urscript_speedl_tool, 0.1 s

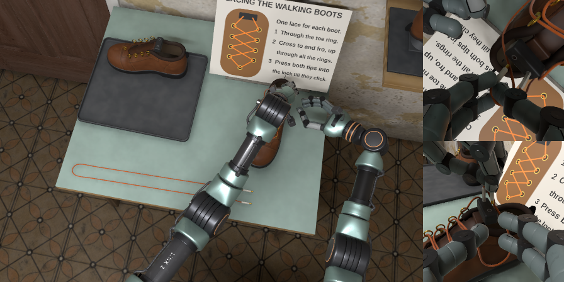R 291 1206 581, -72 32 61, 62 -8 78, 9, tips 0 -13 145, 12 13 147, -12 12 146. L 229 1180 622, 28 73 62, -84 50 -22, 0, tips 0 7 146, 12 -5 147, -12 -5 146. Base. Camera 2144, 1 93 36, 100 -1 0

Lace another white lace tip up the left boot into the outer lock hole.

speedl(in_tool([0.000, 0.000, 0.000, 0.00, 0.00, 0.00]), a=5) # right
rq_move(238) # right
set_thumb([0.000, 0.000, 0.000]) # right
set_index([0.000, 0.000, 0.000]) # right
set_middle([0.000, 0.000, 0.000]) # right
speedl(in_tool([0.001, -0.003, 0.003, -0.04, 0.15, -0.13]), a=5) # left
rq_move(255) # left
set_thumb([0.000, 0.000, 0.000]) # left
set_index([0.000, 0.000, 0.000]) # left
set_middle([0.000, 0.000, 0.000]) # left
set_base([0.000, 0.000, 0.00])
